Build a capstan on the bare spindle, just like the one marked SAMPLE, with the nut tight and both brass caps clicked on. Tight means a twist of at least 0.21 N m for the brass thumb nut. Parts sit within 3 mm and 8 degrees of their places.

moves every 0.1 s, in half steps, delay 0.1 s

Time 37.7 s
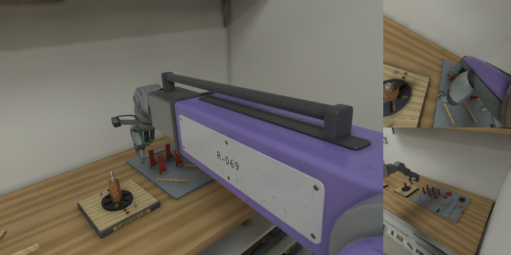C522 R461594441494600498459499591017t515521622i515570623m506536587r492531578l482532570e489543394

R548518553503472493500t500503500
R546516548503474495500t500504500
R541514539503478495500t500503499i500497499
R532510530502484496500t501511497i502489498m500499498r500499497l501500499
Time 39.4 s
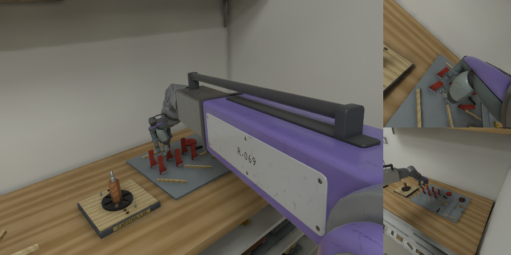C522 R474600455500600501437499578007t515529622i515566623m506537587r491531578l482532570e503548412

R500520496
R499526497497502501500
R501524498
R501516498
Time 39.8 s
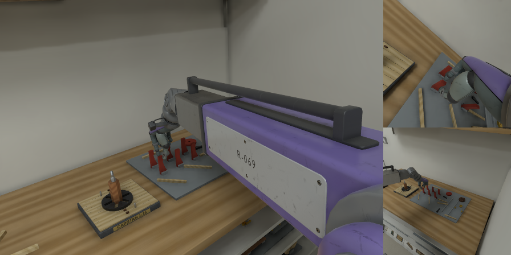C522 R473604455500600499438501579007t515529622i515566623m506537587r491531578l482532570e502550412

hold
hold
Rt500502500i500498500
Rt500505500i500495499
hold
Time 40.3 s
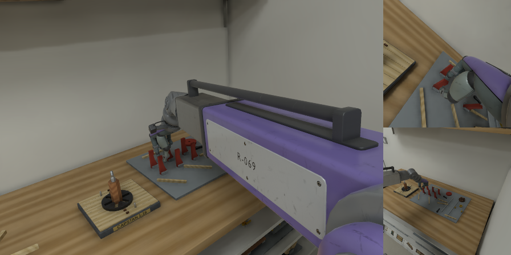C522 R473605455500600499438501579006t515530622i515565623m506537587r491531578l482532570e502552412

Rt500504500
Rt500504500i500502500
hold
Rt500504500i499503501
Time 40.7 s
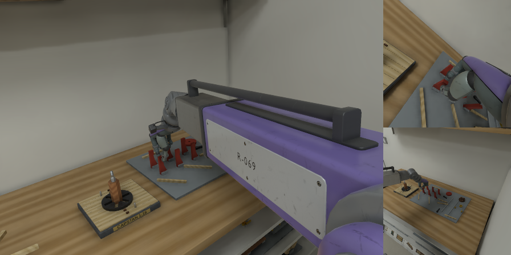C522 R473605455500600499438501579000t515536622i516562622m506537587r491531578l482532570e502552412

Rt500504500i499503501
Rt500504500i500501500
Rt500504500i500497500
Rt500504500i500497500
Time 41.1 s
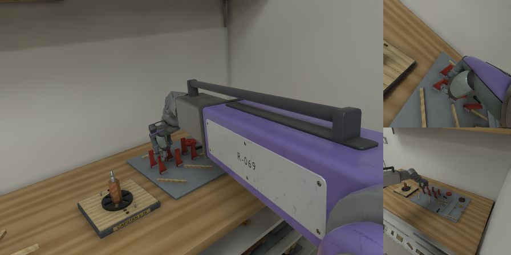C522 R473605455500600499438501579000t515539622i515565623m506537587r491531578l482532570e502552412

Rt500504500i500499500
Ri500498500
Ri501495499
hold
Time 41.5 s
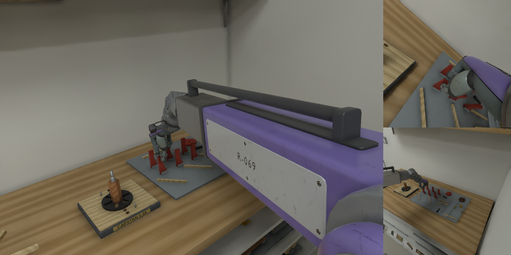C522 R473605455500600499438501579000t515540623i516563622m506537587r491531578l482532570e502552412

Rt501508496i501495499m500499499
Rt502522489i502483495m500498496r500499497l501500497
Rt504532482i505472489r500499496l502499496
R503496499t504533480i506468486m500498496r500499496
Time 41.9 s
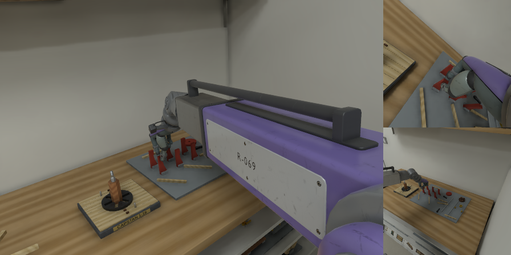C522 R473605455500600499438501579000t516542622i516561622m506537586r491531577l482532569e502552412

R503486499m500498496r500499496l502499496
R503474499m500498496r500499496l501499496
R501466498t505532481m500498496r500499496l501499496
R501468498m501498496r500499496l501500496
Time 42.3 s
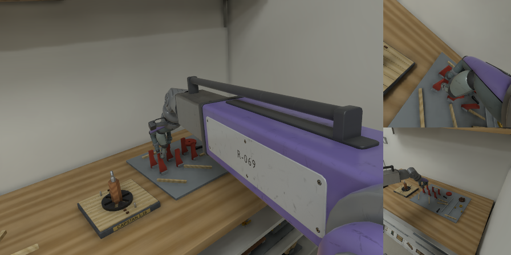C522 R474602455500600499438501579000t515542622i516560622m506537584r492529572l483530563e502550412

R500478500m501498496r500499496
Rm501498496r500499496l501500498
Rm500498496r500499496l500500498
hold
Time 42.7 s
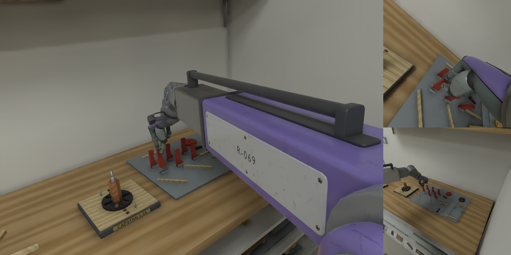C522 R473599455500600499438501579000t516542622i516560622m506536582r492528567l484530558e502546412

hold
R491494485495502502500m500499496r500500497l500501499
R479492468484502506500
R458492443471504511500i506468486m501499496r500501498
R441496422458506514500m501499496r500501498
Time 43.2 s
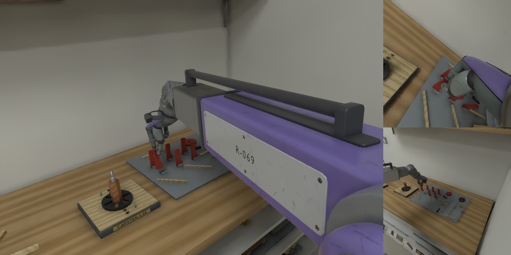C522 R470598451497600492439504579000t516542622i516560622m506535579r492528565l483531557e501546411

R432498409450508517500
R434498410450506517500i506469486m500499496r500501498
R447498429460504515500
R465500453473504510500m500499496
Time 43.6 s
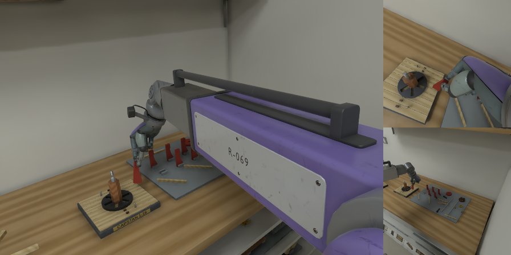C522 R459598435487593466442521578000t516542622i516560622m507535576r492529564l483531556e494545409

R482500476484502506500
hold
R501498498m500499497
hold
